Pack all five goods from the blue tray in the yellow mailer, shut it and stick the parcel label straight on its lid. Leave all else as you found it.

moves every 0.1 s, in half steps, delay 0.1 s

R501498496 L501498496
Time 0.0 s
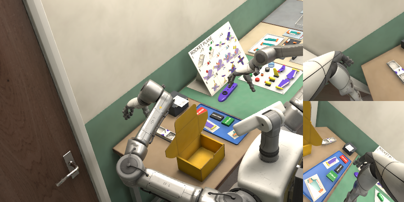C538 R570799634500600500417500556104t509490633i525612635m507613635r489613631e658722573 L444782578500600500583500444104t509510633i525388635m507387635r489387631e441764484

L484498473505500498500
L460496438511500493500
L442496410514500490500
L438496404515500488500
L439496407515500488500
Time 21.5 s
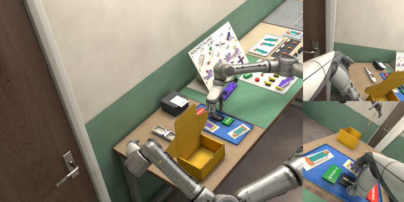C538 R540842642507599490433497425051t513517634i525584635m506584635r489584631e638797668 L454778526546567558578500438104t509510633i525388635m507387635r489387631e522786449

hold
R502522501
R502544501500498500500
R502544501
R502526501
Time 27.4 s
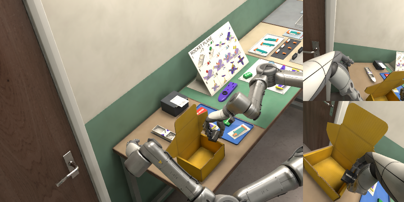C538 R524821575493599492414498551036t514525635i525576635m506576635r489575632e601789638 L454779526546567558578500438104t509510633i525388635m507387635r489387631e522786449

R427500428499530502500t501512498e434434399
R434498435499528502500t501512498i499494499e444432400
R460496463499516502500t501512498
R488496487499506502500t501512498
Rt501512497
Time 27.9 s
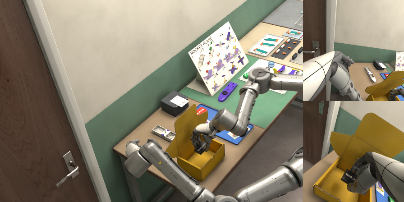C538 R510822561491599494426498567036t514525635i525576636m506576635r489575631e590778618 L454779525546567558578500438104t509510633i525388635m507387635r489387631e522786449

Rt501512497
Rt501512497
Rt501511498
Rt500511498
R502498501t500511498
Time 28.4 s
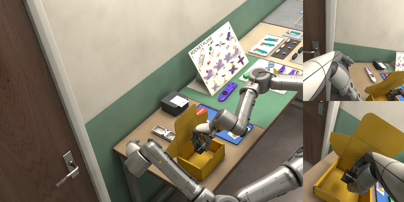C538 R510822562490599493426497567036t514525634i525576636m506576635r489575631e590778618 L454779526546567558578500438104t509510633i525388635m507387635r489387631e522786449

Rt500512498
R502498501t500512498
Rt500512498
Rt500512498
R502516501t500512498
R499548504t500512498r500498500
R498572506t500512497
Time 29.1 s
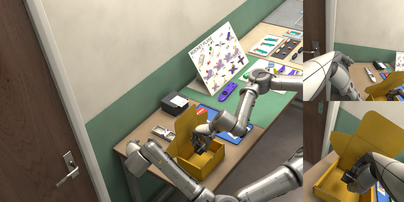C538 R509827562491599493426497567036t514525635i525576636m506576635r489575632e590781618 L454778526546567558578500438104t509510633i525388635m507387635r489387631e522786449

R498578506t500512497e501540496
R499576504t500512497
R499572504t500511498r500497499
R499560504t500511498
R501538503t500511498
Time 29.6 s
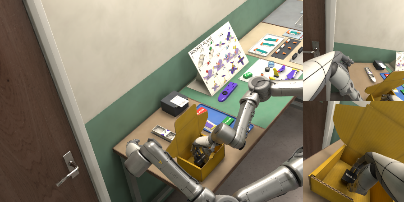C538 R508847563491599493426498567036t514525634i525576636m506576635r489575632e591792618 L454778526546567558578500438104t509510633i525388635m507387635r489387631e522786449

R504518501t500512498r500498499
R504506501t500512498
Rt500512498
Rt500512498r500499500
Rt500512498
Rt500512498
Rt500512498
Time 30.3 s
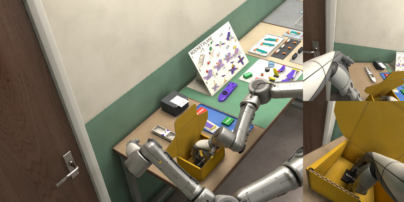C538 R508849563490599493426497567036t514525634i525576636m506576635r489576632e591794617 L454779526546567558578500438104t509510633i525388635m507387635r489387631e522786449

Rt500511497
R504498501t500511497
Rt500511497
Rt500511498
Rt500511498
Rt500509499i500496499
R502496501t500503500i500499500m500499500r500499500
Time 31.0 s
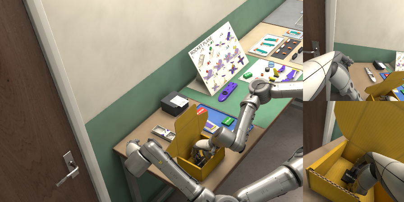C538 R508849563490599493426497567036t514524634i525576636m506576635r489576632e591794618 L454778526546567558578500438104t509510633i525388635m507387635r489387631e522786449

R502494501t500500499i500501500m500501500r500501500
Rt500500499
R504494499t500499500i500501500m500501500r500502500
R504494499t500499500i500501500m500501500
R502486501t500497500i500503500m500503500r500503500
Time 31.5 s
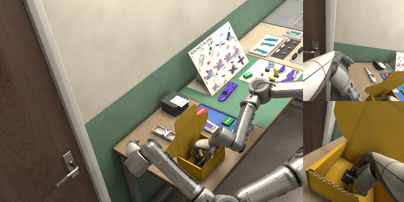C538 R508848563491599493426497567039t514522634i525578636m506577635r489577632e591794618 L454779526546567558578500438104t509510633i525388635m507387635r489387631e522786449

R504450499t499494500i500507500m500507500r500508500e496468501
R506412500t499491500i500509500m500510500r500511500
R511392504t499491500i500510500m500510500r500511500
R521398514
R542424538e520458547
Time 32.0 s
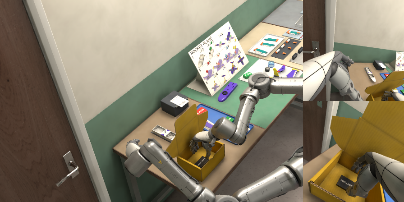C538 R510830564490599493426497567060t512513634i525589636m507589635r489589632e591782621 L454778526546567558578500438104t509510633i525388635m507387635r489387631e522786449

R562452560
R574476574
R577492577
R576498579e558506582
R576498579e564498579
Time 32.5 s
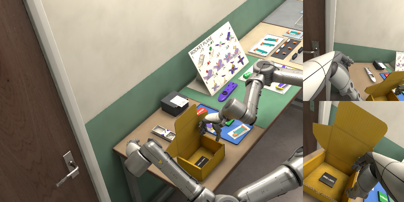C538 R526821581489599493426497567063t512511634i525591636m507590635r489591632e604780643 L454778526546567558578500438104t509510633i525388635m507387635r489387631e522786449

R576500581
R570502586
R561502593
R551506598e582504562
R539510600e584498557
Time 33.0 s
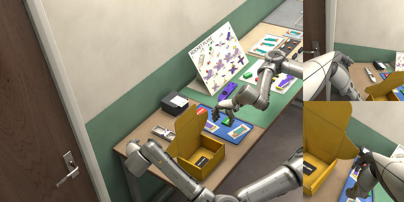C538 R543821604490599493426497567063t512511634i525591636m507590635r489591632e625781662 L454778526546567558578500438104t509510633i525388635m507387635r489387631e522786449

R530514602
R525534593
R520558577
R515582554
R511590536
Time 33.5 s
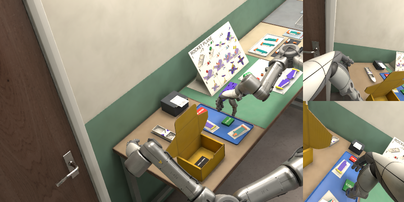C538 R550831628491599493426498567063t512511634i525591636m507590635r489591632e644788672 L454778526546567558578500438104t509510633i525388635m507387635r489387631e522786449

R507560517e515534501
hold
hold
R503498499
R503502499
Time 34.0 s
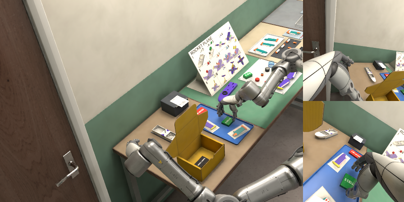C538 R551841631491599493426498567063t512511634i525591636m507590635r489591632e646792672 L454779526546567558578500438104t509510633i525388635m507387635r489387631e522786449

R503520499
R503536499
R502534501
R502524501
hold
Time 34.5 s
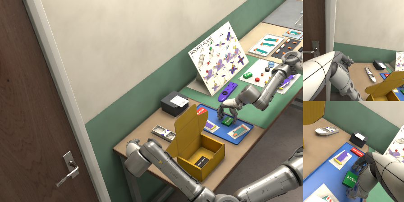C538 R550848631491599493426498567063t512511634i525591636m507590635r489591632e646797671 L454779526546567558578500438104t509510633i525388635m507387635r489387631e522786449

hold
hold
R504500501t501505500i500497500m500496500r500497500
Rt501506500i500496500m500495500r500495500
Ri500496500m500495500
Rt501504500i500495500m500495500r500495500
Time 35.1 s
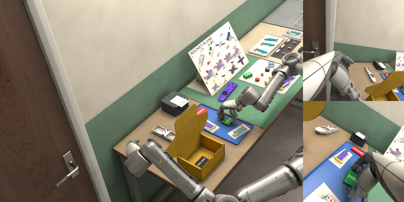C538 R550849631491599493426498567055t513516634i525588636m507587635r489588632e646798671 L454779526546567558578500438104t509510633i525388635m507387635r489387631e522786449

Rt501504500i500495500m500495500r500495500
Ri500495500m500495500r500495500
Rt501503501i500494500m500495500r500495500
Rt500503501i500494500m500495500r500494500
Rt500499500i500494500m500499500r500494500
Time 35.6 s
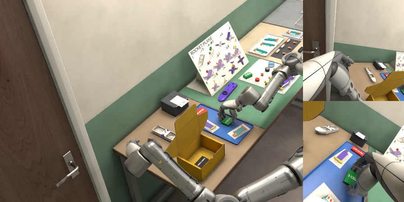C538 R551849631491599493426498567044t513520634i525580636m506580636r489581632e646798671 L454778526546567558578500438104t509510633i525388635m507387635r489387631e522786449

Rt500503499i500498499r500494500
Rt501508498i500497499m500499499r500499499
Rt501514498i500496499m500497499r500498499
Rt501514498
Rt501513498i499494499r500499500
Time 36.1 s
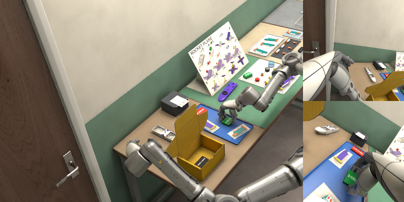C538 R551849631491599493426498567042t514520634i525578635m506579635r489578631e646798671 L454779526546567558578500438104t509510633i525388635m507387635r489387631e522786449

R503494499t501512498m500496499
R503490499t501512498r500498499
R502482501t501512498
R502474501t501512498i500493499
R501456496t501512498r500499500e489472501
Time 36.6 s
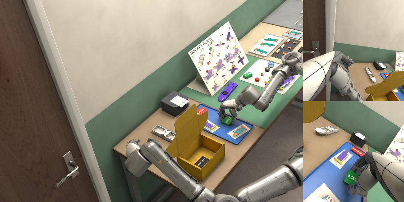C538 R551847631491599493426498567042t514521634i524579635m507579635r489578631e646796672 L454779526546567558578500438104t509510633i525388635m507387635r489387631e522786449

R499432489t501512498e483454500
R497414478t501512498
R495408466t501512498
R491422448t501512498
R485446427t501512498
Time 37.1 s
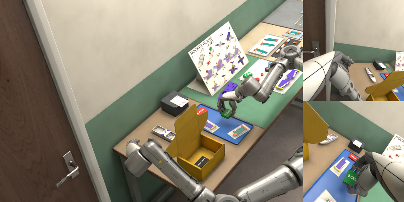C538 R549827625490599493426497567042t514521634i525578636m507579635r489579631e639784670 L454778526546567558578500438104t509510633i525388635m507387635r489387631e522786449

R481468413t501512498e425480461
R478480405t501512498e419484453
R471488405t501512498
R462494408t501512498
R452496413t501512498
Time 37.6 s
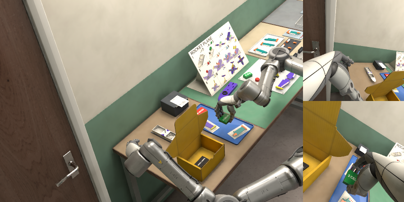C538 R542821601491599493426498567042t514521634i525578636m507579635r489579631e618781657 L454779526546567558578500438104t509510633i525388635m507387635r489387631e522786449

R445498420t501512498e425494430
R440498422t501512498
R437498425t501512498
R435500425t500512498
R435500425t500512498
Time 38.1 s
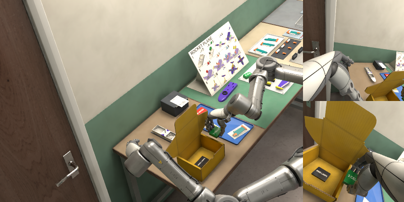C538 R526821579491599494426498567042t514521634i525578636m507579635r489579631e599780636 L454779526546567558578500438104t509510633i525388635m507387635r489387631e522786449

R436500427t500512498e447492414
R436500427t500512498e454490412
R452500443t500512498
R478498473t500512498
Rt500512498
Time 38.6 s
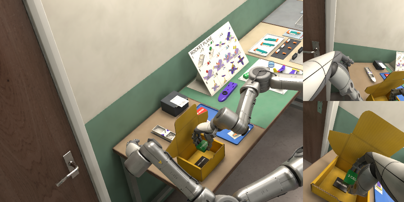C538 R510822561492599494426498567042t514521634i525578636m507579635r489579631e590778618 L454779525546567558578500438104t509510633i525388635m507387635r489387631e522786449

Rt500512498
Rt500512498
Rt500512498
R502504501t500512498
R499538504t500512498
